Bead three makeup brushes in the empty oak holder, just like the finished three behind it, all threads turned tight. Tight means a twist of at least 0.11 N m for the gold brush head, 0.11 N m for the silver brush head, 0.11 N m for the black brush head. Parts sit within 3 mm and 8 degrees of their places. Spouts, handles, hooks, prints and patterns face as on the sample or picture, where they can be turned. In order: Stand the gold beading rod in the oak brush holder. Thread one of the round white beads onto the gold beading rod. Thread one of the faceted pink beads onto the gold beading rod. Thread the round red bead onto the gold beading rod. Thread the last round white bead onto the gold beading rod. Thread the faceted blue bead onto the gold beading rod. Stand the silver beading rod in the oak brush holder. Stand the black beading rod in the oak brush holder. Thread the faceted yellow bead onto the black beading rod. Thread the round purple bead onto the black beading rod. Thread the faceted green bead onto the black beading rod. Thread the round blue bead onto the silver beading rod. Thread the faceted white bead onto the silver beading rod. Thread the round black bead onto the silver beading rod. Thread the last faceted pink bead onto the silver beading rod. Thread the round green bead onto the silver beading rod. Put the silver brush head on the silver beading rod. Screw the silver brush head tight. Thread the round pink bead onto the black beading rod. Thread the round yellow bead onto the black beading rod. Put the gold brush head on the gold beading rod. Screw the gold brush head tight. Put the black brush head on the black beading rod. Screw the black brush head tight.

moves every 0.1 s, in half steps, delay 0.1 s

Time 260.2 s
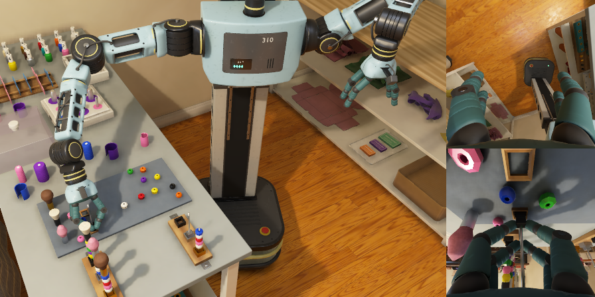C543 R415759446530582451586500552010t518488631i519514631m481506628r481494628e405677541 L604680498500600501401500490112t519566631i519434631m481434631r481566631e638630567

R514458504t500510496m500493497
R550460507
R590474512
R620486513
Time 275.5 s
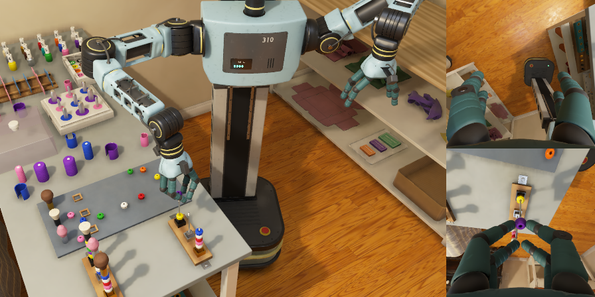C543 R478731452517596480575500566014t518485631i519515631m481509629r481490629e418667520 L604680498500600501401500490112t519566631i519434631m481434631r481566631e638630567

hold
R500500502
R498510504
R498522504
R498534504
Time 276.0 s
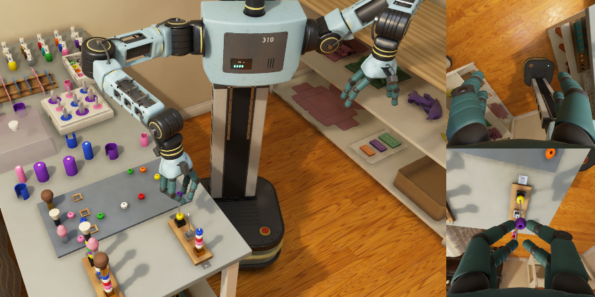C543 R478732452517596480575500566014t518485631i519515631m481511629r481488630e418667520 L604680498500600501401500490112t519566631i519434631m481434631r481566631e638630567

R500544502
R500562502
R500574502e510520486
R498572502e510514488
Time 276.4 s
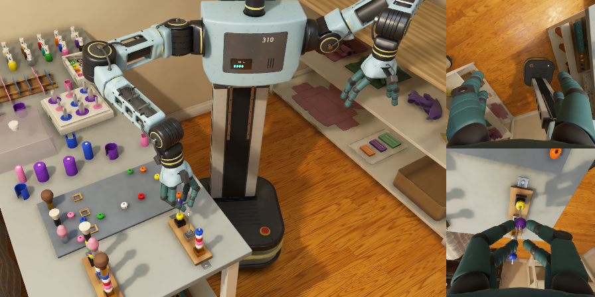C543 R478741452517596480575500566014t518485631i519515631m481511630r481488630e418670519 L604680498500600501401500490112t519566631i519434631m481434631r481566631e638630567

R500556504t500502499i500496499m500499500r500501500e510512488
R500534504t500501500i500499500m500499500r500501500
R500514504t500499500i500501500m500501500r500499500
Rt500497500i500503500m500504500r500496500
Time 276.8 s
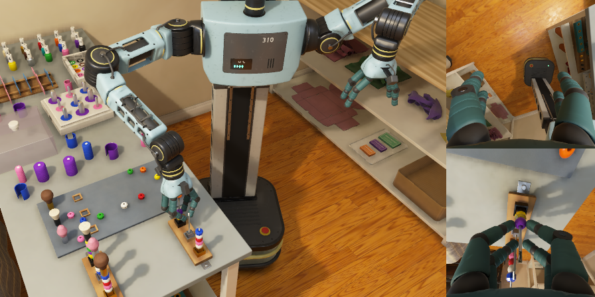C543 R478751452517596480575500566015t518484631i519516631m481511629r481489630e420672517 L604680498500600501401500490112t519566631i519434631m481434631r481566631e638630567

Rt500495500i500505500m500506500r500494500
Rt500495500i500505500m500508501r500493501
Ri500503500m500507501r500494501
Rm500505501
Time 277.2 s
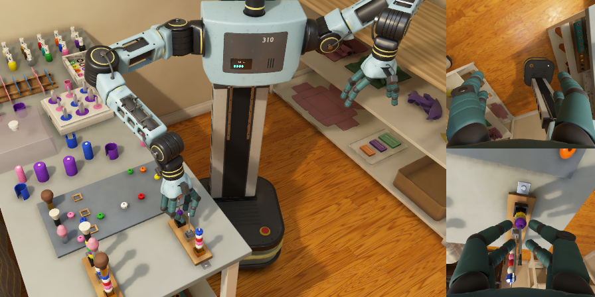C543 R478751452517596480575500566025t518479631i519521631m481517630r481483630e420673517 L604680498500600501401500490112t519566631i519434631m481434631r481566631e638630567

R498498504r500497501
R484490518498504500500
R467480537496508498500
R444468561492514496500
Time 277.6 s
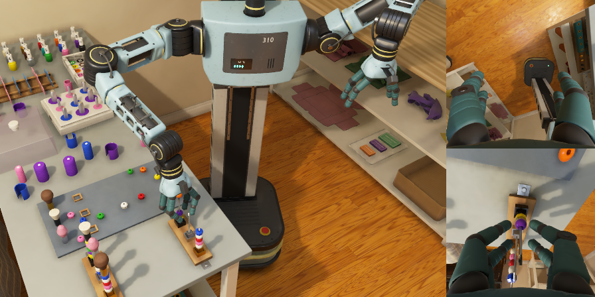C543 R477750454517596479576500565027t518478631i519521631m481521631r481479631e419673518 L604680498500600501401500490112t519566631i519434631m481434631r481566631e638630567

R426464574490518494500m500501500
R404472565488522494500
R387488547486524492500
R378510515486524492500
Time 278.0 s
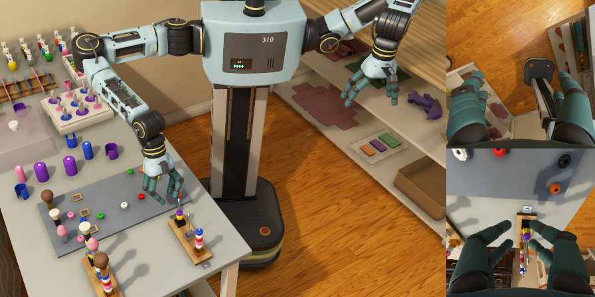C543 R462745465518594471583502556027t518478631i519521631m481521631r481479631e407673536 L604680499500600501401500490112t519566631i519434631m481434631r481566631e638630567

R374528491488524494500
R375538475490522494500
R377540471488522494500
R379540471488522496500
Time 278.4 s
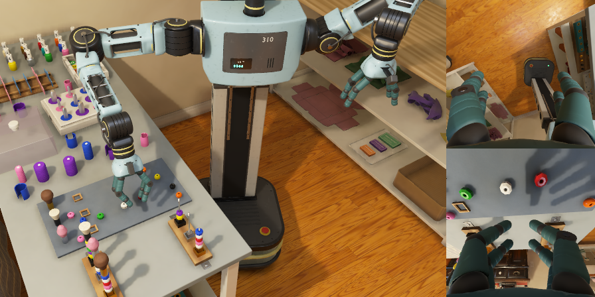C543 R440750463518590461590500543027t518478631i519521631m481521631r481479631e402677551 L604680498500600501401500490112t519566631i519434631m481434631r481566631e638630567

R385536473488522496500
R407528479490518498500
R432520484492512498500
R462512491
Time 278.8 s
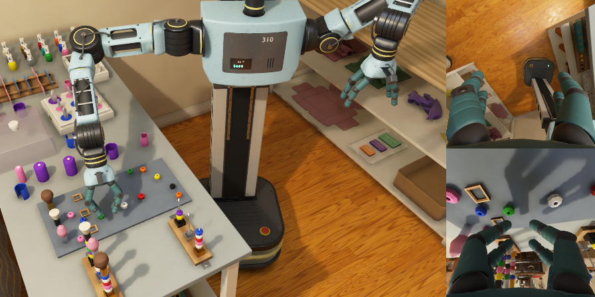C543 R421756458516587454595500532027t518478631i519521631m481521631r481479631e402678554 L604680498500600501401500490112t519566631i519434631m481434631r481566631e638630567

R484506498498504500500
R496500500
R500498502
hold
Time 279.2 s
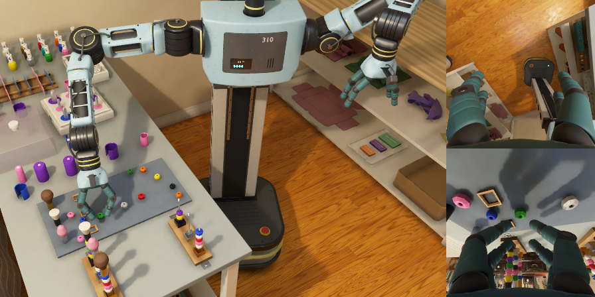C543 R417757457515586452595500530027t518478631i519521631m481521631r481479631e402678553 L604680498500600501401500490112t519566631i519434631m481434631r481566631e638630567

hold
R500508502
R500518502
R500526502
R500526502t500505500i500495500m500496500r500505500
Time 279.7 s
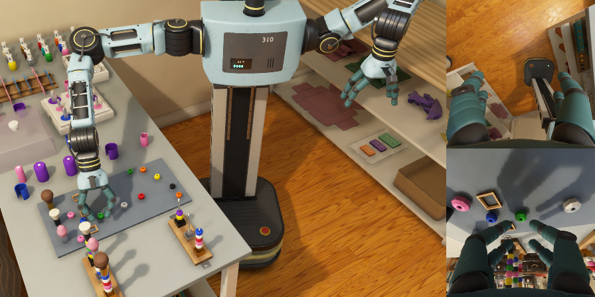C543 R417759457515587452596500530027t518478631i519521631m481521631r481479631e402678553 L604680498500600501401500490112t519566631i519434631m481434631r481566631e638630567

R502518502
Rt500505500i500494500m500496500r500505500
Rt500504500i500496500m500496500r500504500
R500502502t500501500i500499500m500498500r500501500
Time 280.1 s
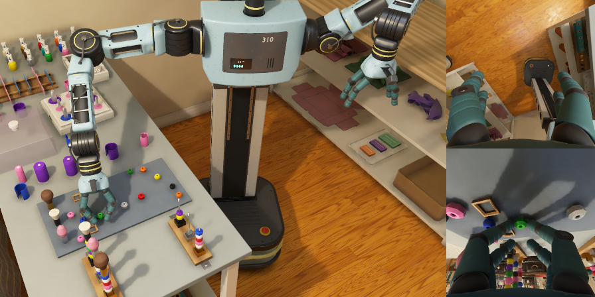C543 R417762457515586452595500530018t518483631i519517631m481518631r481484631e402678551 L604680498500600501401500490112t519566631i519434631m481434631r481566631e638630567

Rt500503499i500494498m500496499r500505498
Rt500506497i500489496m500492497r500509496
hold
R500498502t500506498i500489496m500494498r500506498
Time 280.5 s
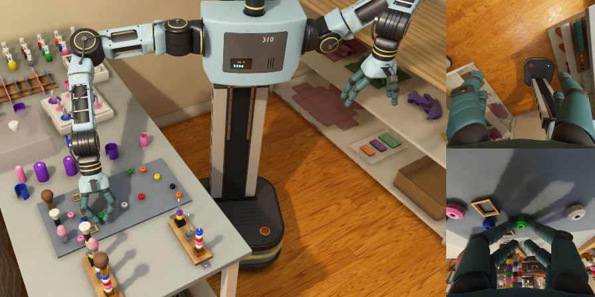C543 R417762457515586452596500530015t518485630i519516631m481512629r481490629e402678551 L604680498500600501401500490112t519566631i519434631m481434631r481566631e638630567

R506480502
R520458501
R554440497t500504499i500492498m500502501r500498501
R588434494t500503500i500494499m500504502r500496502
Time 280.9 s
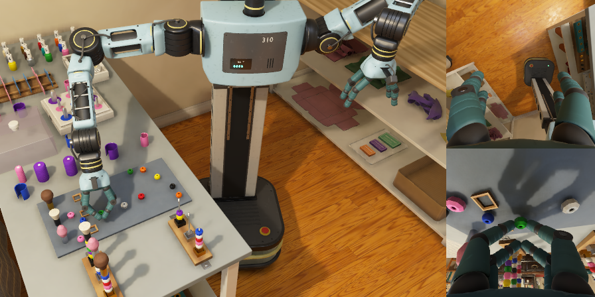C543 R419758457515587452596500530015t518485630i519516631m481508628r481494628e402678552 L604680498500600501401500490112t519566631i519434631m481434631r481566631e638630567

R610432491500502500500
R618432489t500504499i500494498m500502501r500498501
R620434489500502500500i500493497m500500499r500501499
R620434491t500505498i500492497m500498499r500502499e513482450 Le500500500
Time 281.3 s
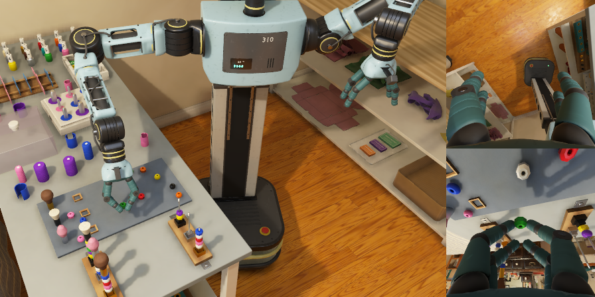C543 R438746455514587452596500529015t518484631i519516631m481512630r481490629e402677550 L604680498500600501401500490112t519566631i519434631m481434631r481566631e638630567

R620434493t500504498i500493497m500500499r500501499
R620432493498502500500i500494498m500501501r500499501
R618434493t500503499m500502501r500498501
R614440493
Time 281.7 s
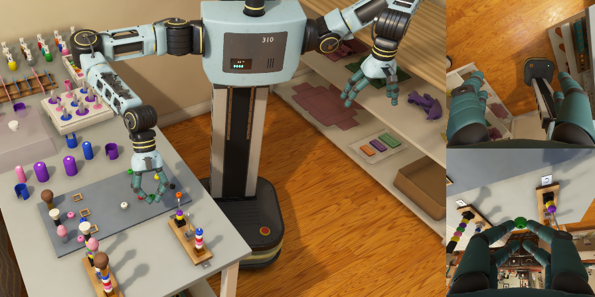C543 R460734453513586451596501527015t518484631i519516631m481511629r481491629e405673541 L604680498500600501401500490112t519566631i519434631m481434631r481566631e638630567

R590466494500500498500
R564494498e529482453
R534508499e517490472
R514506500
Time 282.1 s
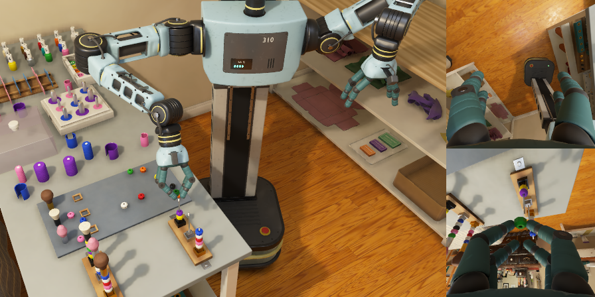C543 R475729452513586451596501527016t518484631i519516631m481512630r481490629e411670530 L604680498500600501400500490112t519566631i519434631m481434631r481566631e638630567

hold
hold
hold
R500510502
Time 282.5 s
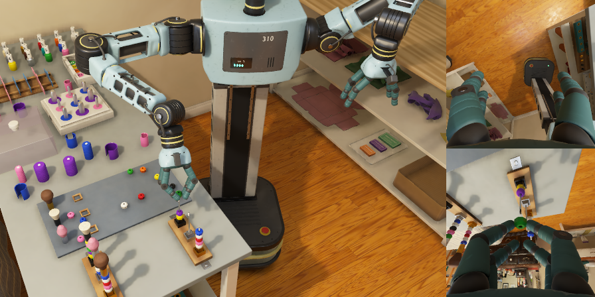C543 R476730452513586451596500527016t518484631i519516631m481512630r481490629e412669528 L604680498500600501401500490112t519566631i519434631m481434631r481566631e638629567

R502522502
R502530502
R500534502
R498546502
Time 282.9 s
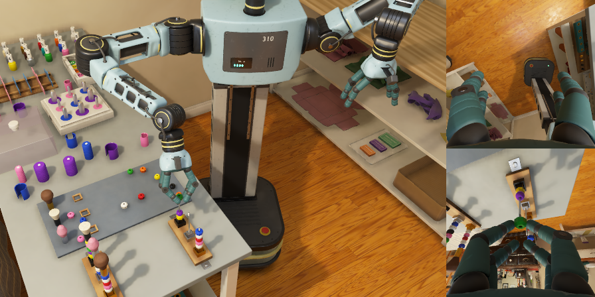C543 R477734452513586451596500527016t518484631i519516631m481512630r481490629e412670527 L604680498500600501401500490112t519566631i519434631m481434631r481566631e638629567

R498558502
R500558502
R500546504t500503499i500496499
R500528504t500501500i500499500
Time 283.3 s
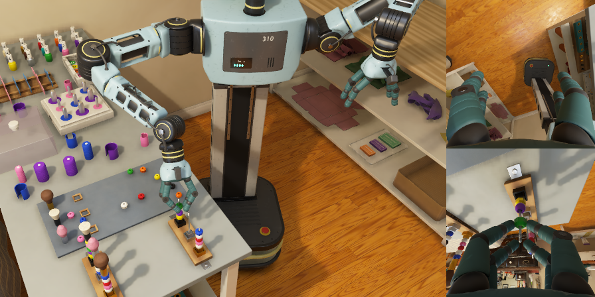C543 R477744452514586452596500527016t518484631i519516631m481512630r481490629e413673526 L604680498500600501401500490112t519566631i519434631m481434631r481566631e638629567

R500514504500502500500t500499500i500501500m500501500r500499500
R500504502t500497500i500503500m500504500r500496500
Rt500496500i500504500m500505500r500495500
hold
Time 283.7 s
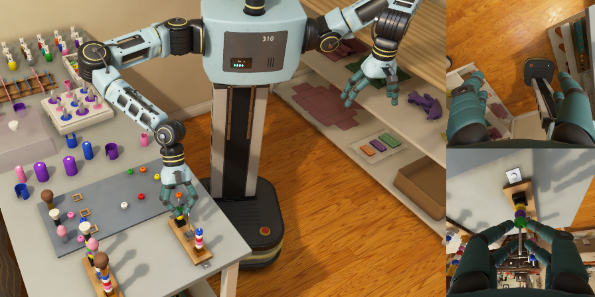C543 R476746452513586451596500526020t518482631i519518631m481514630r481488630e413674525 L604680498500600501401500490112t519566631i519434631m481434631r481566631e638629567

Rm500504501r500494501
Rm500503501r500495501
R500496506m500503501r500495501
R495490524
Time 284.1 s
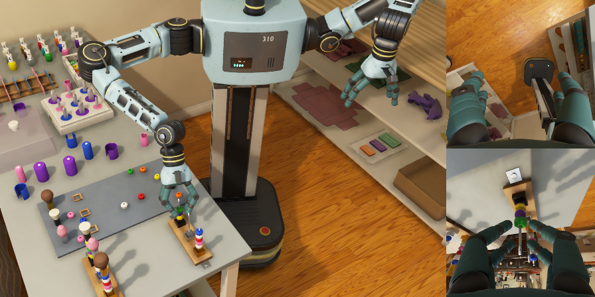C543 R476746452513586451596500526025t518480631i519521632m481519630r481482630e413674525 L604680498500600501401500490112t519566631i519434631m481434631r481566631e638629567

R487484546
R474476571
R460472585500502500500
R438482568502512500500
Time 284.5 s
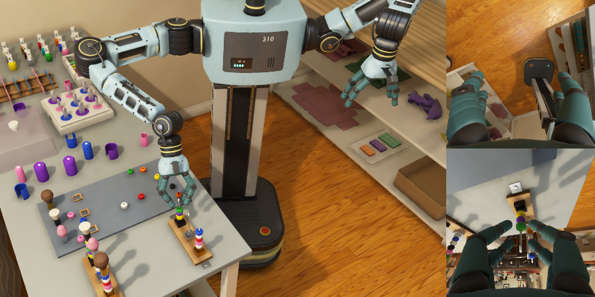C543 R474743461513586451596500526025t518480631i519521632m481520631r481480631e410674531 L604680498500600501401500490112t519566631i519434631m481434631r481566631e638629567

R415498538504526500500
R396516503504536500500
R386526483506542500500
R381530473506544500500
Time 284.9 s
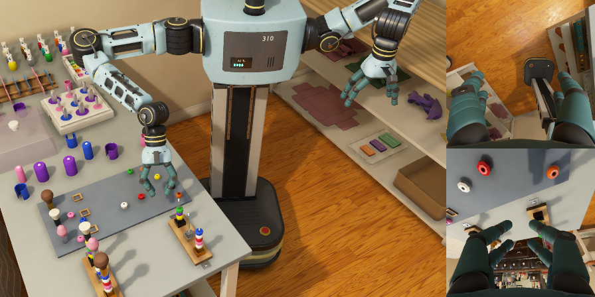C543 R458743466506587451599499511025t518480631i519521632m481520631r481480631e404675545 L604680499500600501401500490112t519566631i519434631m481434631r481566631e638629567

R379528471504544500500
R379528471504544500500
R377528473504544500500
R377528471504544500500
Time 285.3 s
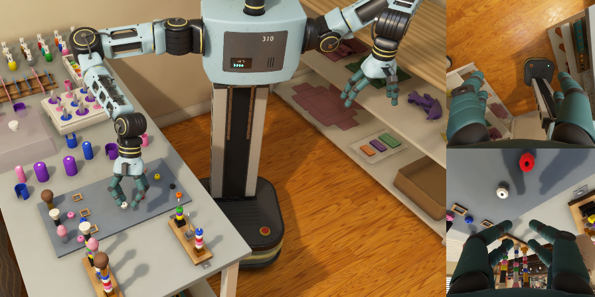C543 R436749461493589454599499484025t518480631i519521632m481520631r481480631e403676549 L604680498500600501401500490112t519566631i519434631m481434631r481566631e638629567

R379528471504544500500
R383528471504544502500
R391526475504540502500
R413520480502532502500
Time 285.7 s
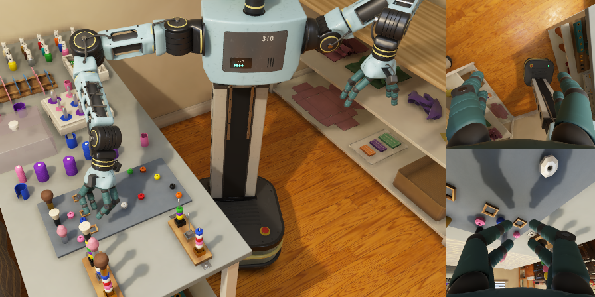C543 R414755456482590460591499458025t518480631i519521632m481520631r481480631e403677547 L604680498500600501401500490112t519566631i519434631m481434631r481566631e638629567

R436514486502524500500
R464506493
R484502498
R496498500500502502500
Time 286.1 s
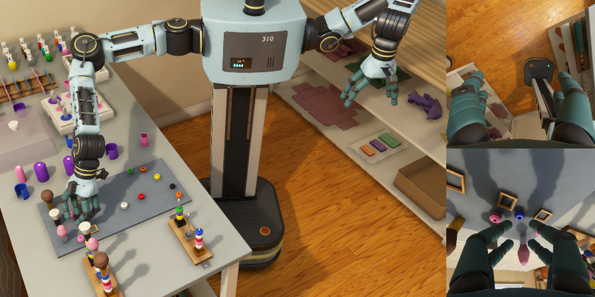C543 R403757453478591464584500446025t518480631i519521632m481520631r481480631e405677543 L604680498500600501401500490112t519566631i519434631m481434631r481566631e638629567

hold
hold
hold
R502510502
R502520502
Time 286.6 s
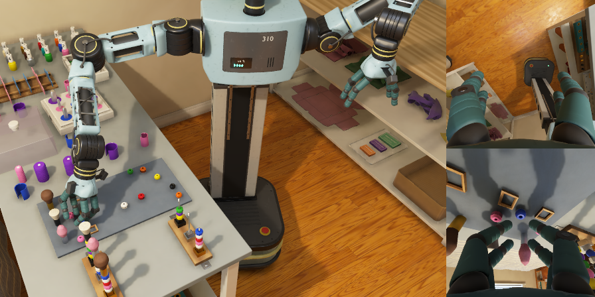C543 R402757453477591465584500446025t518480631i519521632m481520631r481480631e405677542 L604680498500600501401500490112t519566631i519434631m481434631r481566631e638629567

R500526502
R500522502t500505500i500494499m500496500r500504500
R500516502
Rt500505500i500494499m500496500
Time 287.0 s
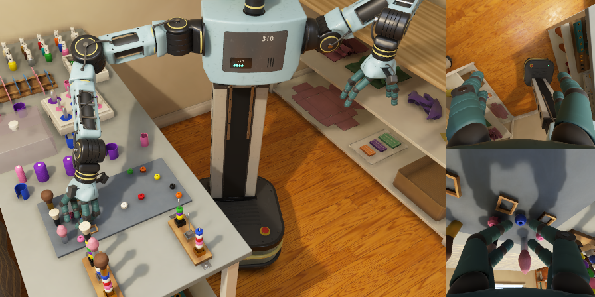C543 R402761453477591465584500446023t518481631i519520631m481519631r481481631e405678541 L604680498500600501401500490112t519566631i519434631m481434631r481566631e638629567

R502502502t500501500i500499500m500499500r500500501
Rt500504498i500494498m500495498r500504498
Rt500507498i500490497m500491497r500509497
Rt500506498
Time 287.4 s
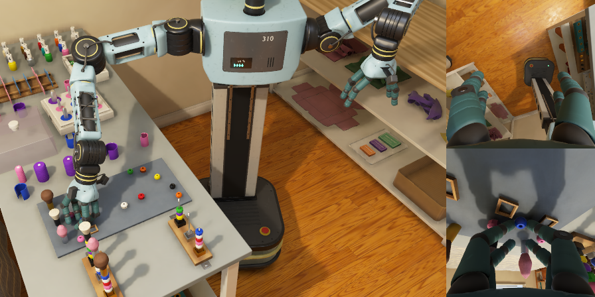C543 R402762453477591465584500446015t518484631i519516631m481515630r481484631e405678541 L604680498500600501401500490112t519566631i519434631m481434631r481566631e638629567

Rt500506498i500490497r500506498
R502496502m500497499
R508480500500492500500
R520462497500484500500t500505498i500492497m500501500r500499500
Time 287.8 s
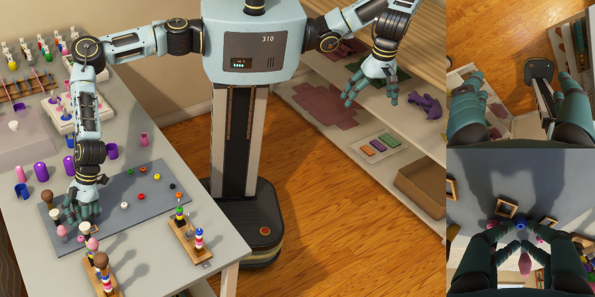C543 R402762453477591465584500446013t518485631i519515631m481508628r481492628e405678541 L604680498500600501401500490112t519566631i519434631m481434631r481566631e638629567

R552452491498476500500t500503499i500495498m500504501r500496501
R586452486500468500500i500496499m500504502r500496502
R610456483500464500500
R621456481500462500500i500494498r500499501
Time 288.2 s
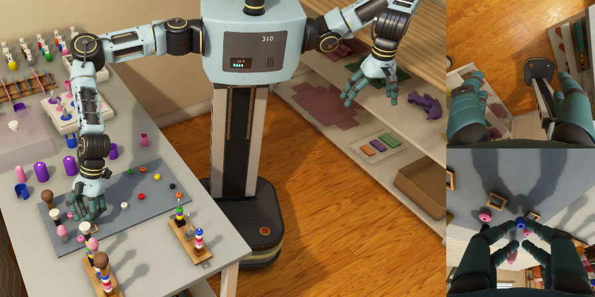C543 R410755451482590462590500457014t518485631i519515631m481510629r481489629e405677542 L604680498500600501401500490112t519566631i519434631m481434631r481566631e638629567

R623458481500462500500i500493498m500499500r500501500
R621458481500462500500t500504499i500492497m500498499r500502499
R620458483500460500500t500505499i500491497m500497499r500503499e517488458
R620456483500460498500t500503499i500495498m500501500r500499500
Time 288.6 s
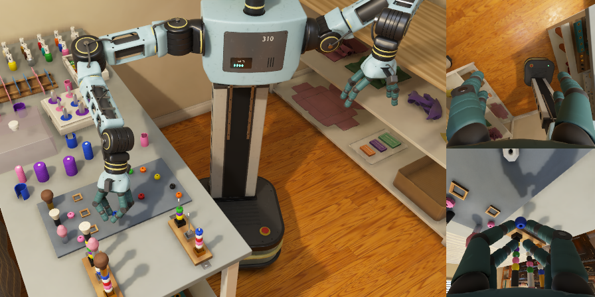C543 R432748448491591459598501479014t518485631i519515631m481510629r481489629e407677537 L604680498500600501401500490112t519566631i519434631m481434631r481566631e638629567

R620456483500462498500
R621458481500462498500
R620458483500462500500
R620458483498462500500
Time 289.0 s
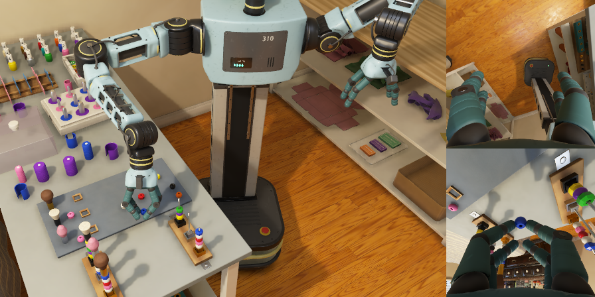C543 R454740444501591458600500503014t518485631i519515631m481511629r481488629e411674529 L604680498500600501401500490112t519566631i519434631m481434631r481566631e638629567

R616458485500462500500e543484445
R610460485500464498500e545482447
R588468488500472498500
R562478494500480498500
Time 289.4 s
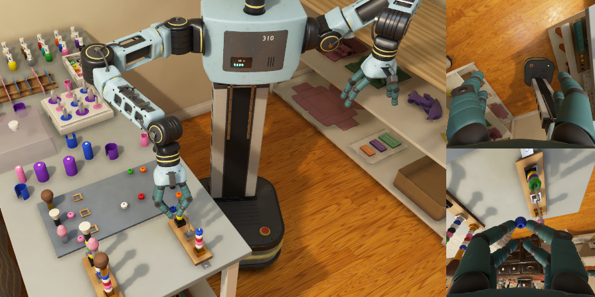C543 R476733441511591459596501527014t518485631i519515631m481511629r481488629e418672519 L604680498500600501401500490112t519566631i519434631m481434631r481566631e639628567

R534486497498488500500
R516492500
hold
R500498502500500498500
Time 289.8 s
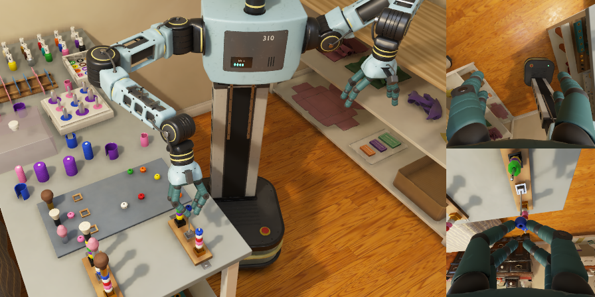C543 R484730439514591460593501536014t518485631i519515631m481511629r481488629e422671515 L604680498500600501401500490112t519566631i519434631m481434631r481566631e639629567

hold
hold
hold
hold
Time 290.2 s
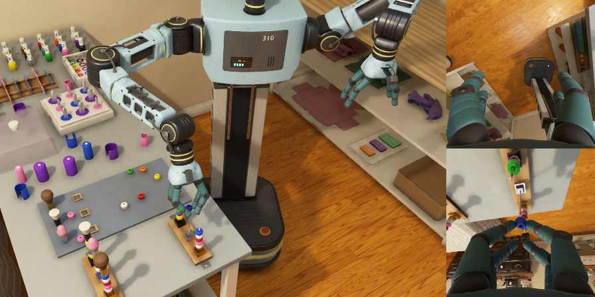C543 R484730439515590460593500536014t518485631i519515631m481511629r481488629e422671515 L604680498500600501401500490112t519566631i519434631m481434631r481566631e639629567

R498512502
R498526502
R500544502
R500556502
R500574502
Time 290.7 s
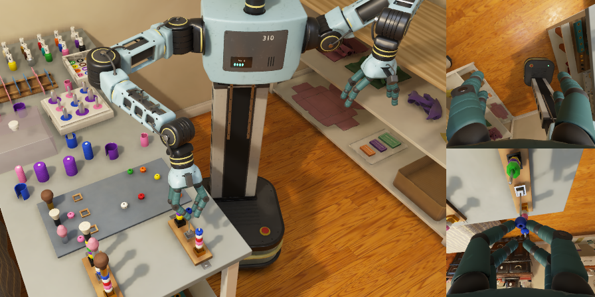C543 R484734439515590460593500536014t518485631i519515631m481511629r481488629e422673515 L604680498500600501401500490112t519566631i519434631m481434631r481566631e639629567

R500588502
R500584504e514526488
R500566504t500502499i500496499
R498540504t500501500i500499500
